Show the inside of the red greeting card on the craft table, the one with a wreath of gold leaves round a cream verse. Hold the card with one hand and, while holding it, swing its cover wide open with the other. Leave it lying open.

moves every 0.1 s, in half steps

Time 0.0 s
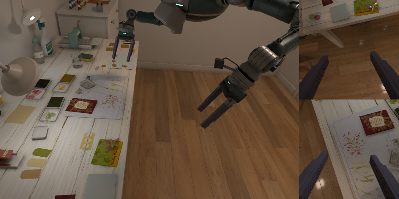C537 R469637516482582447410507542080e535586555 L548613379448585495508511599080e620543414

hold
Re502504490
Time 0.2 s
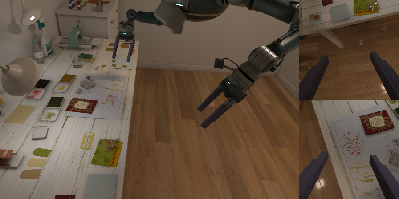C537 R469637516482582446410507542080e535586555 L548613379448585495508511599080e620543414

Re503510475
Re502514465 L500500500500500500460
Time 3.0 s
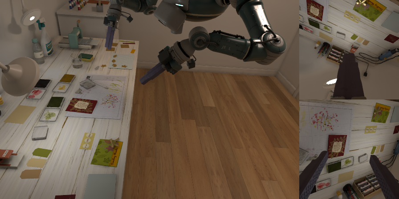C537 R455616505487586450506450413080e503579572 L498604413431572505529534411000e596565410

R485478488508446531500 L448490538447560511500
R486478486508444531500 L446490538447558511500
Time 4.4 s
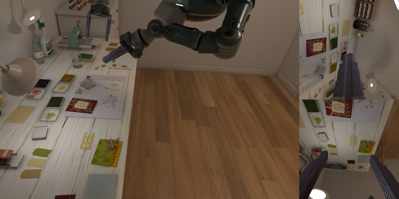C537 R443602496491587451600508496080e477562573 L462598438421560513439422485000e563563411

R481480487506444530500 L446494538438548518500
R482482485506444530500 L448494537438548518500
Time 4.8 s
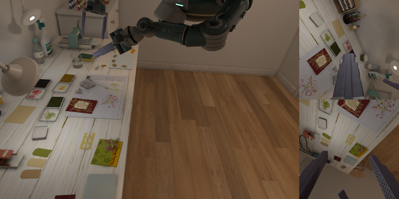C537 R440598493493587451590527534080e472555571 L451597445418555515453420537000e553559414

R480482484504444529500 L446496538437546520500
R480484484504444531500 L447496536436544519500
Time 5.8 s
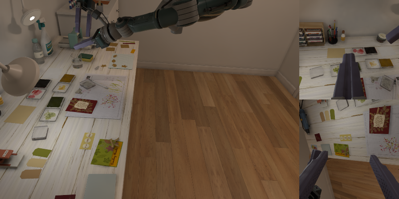C537 R431594487495587450524549584080e464552562 L430597460414547519512482598000e531549433

R492502493502478513500 L479504516474516508500
R491502495500482511500 L483502511478512507500
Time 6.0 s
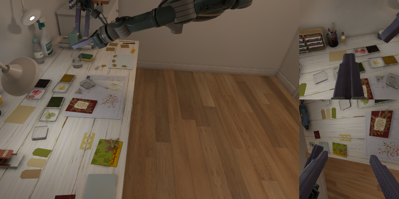C537 R430594486495587450513550586080e463553561 L428598462414546520519494598000e529548436

R493502495502488507500 L489502507485508505500
R496502499501492504500 L492502505490504503500
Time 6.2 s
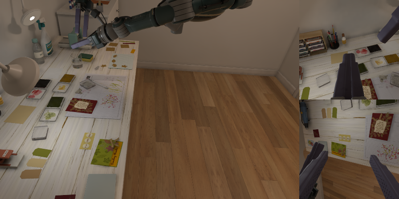C537 R430594485496587450509550586080e463554560 L427598462413545520522499598000e529549439

L497502503496502501500
R500502500
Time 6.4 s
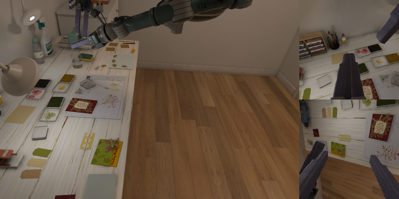C537 R430594485496587450508550586080e463554560 L426598463413546520522500597000e528548440

L500500500
hold
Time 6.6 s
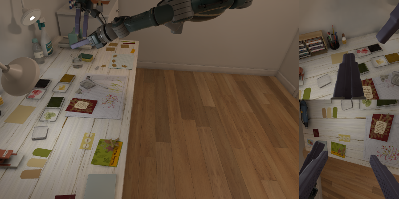C537 R430595485495587450508550586080e463554560 L426598463413546520522500597000e528548440

hold
E500496
E500476
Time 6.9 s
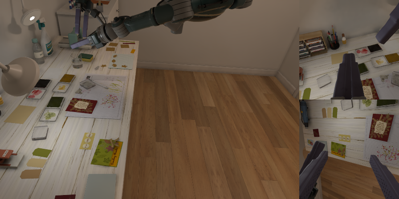C537 R430594485495587450508550586080e463554560 L426598463413546520522500597000e528548440

E500445
E500416
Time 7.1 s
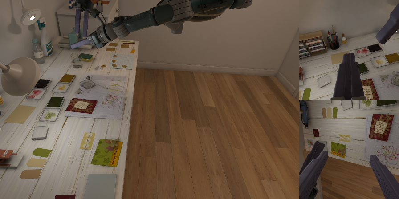C537 R430594485495587450508550586080e463554560 L426598463413546520522500597000e528548440

E500403
E500413
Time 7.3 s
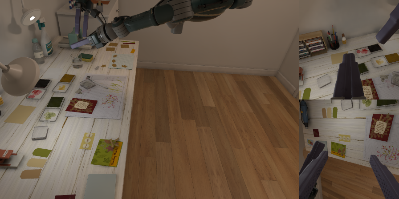C537 R430594485495587450508550586080e463554560 L426598463413546520522500597000e528548440

E500442
hold
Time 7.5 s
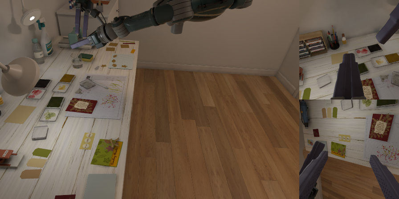C537 R430594485495587450508550586080e463554560 L426598463413546520522500597000e528548440

hold
hold
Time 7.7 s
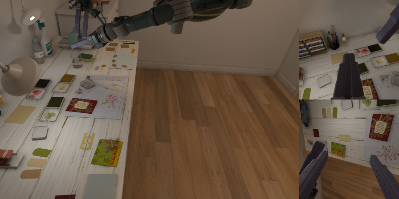C537 R430594485495587450508550586080e463554560 L426598463413546520522500597000e528548440

hold
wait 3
R500504500 L500504500
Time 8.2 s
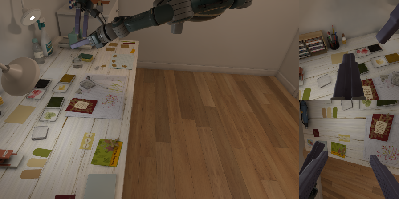C537 R430594485495587450508550586080e463554560 L426598463413546520522500597000e528548440

R500510500e500512500 L500510500e500512500
R500518500e500520500 L500520500e501520498
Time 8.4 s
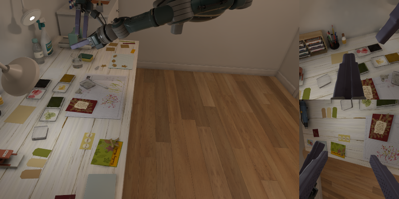C537 R430596485495587450508550586080e463555560 L426599463413546520522500597000e528549440

R500526500e500530500 L500528500e501528498
R500534500e500534500 L500534500e501534498
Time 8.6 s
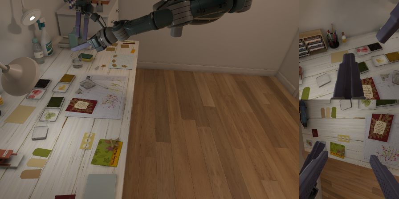C537 R430599485495587450508550586080e463557560 L426602463413546520522500597000e528552440

R500542500e500542500 L500542500e500542500
R500548500e500548500 L500548500e500548500
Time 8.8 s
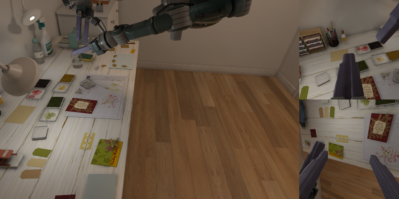C537 R430603485495587450508550586080e463561560 L426607463413546520522500598000e528556440

R500556500e502552501 L500556500e501556503
R500560500e502552501 L500560500e501558504
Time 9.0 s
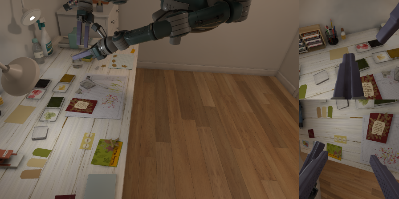C537 R430607485495587450508550586080e463567560 L426611463413546520522500597000e528561440

R500556500e502550501 L500556500e501554504
R500548500e500548500 L500548500e499548502
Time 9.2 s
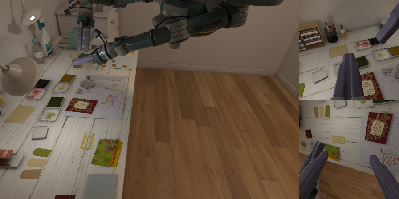C537 R430614485496587450508550586080e463572560 L426618463413546520522500597000e528567441

R500544500e500546500 L500544500e500544500
R500546500e500546500 L500546500e500546500
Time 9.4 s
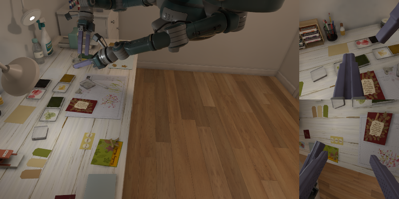C537 R430618485495587450508550586080e463576560 L426622463413546520522500598000e528571441

R500544500e500544500 L500544500e501544498
R500544500e500546500 L500544500e500546500
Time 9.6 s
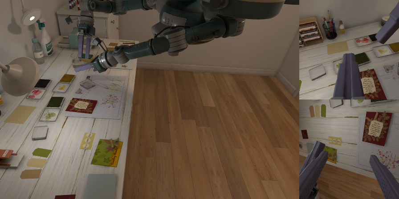C537 R430623485495587450508550586080e463580560 L426626463413546520522500597000e528576441

R500544500e500544500 L500544500e500544500
R500544500e500544500 L500544500e500544500
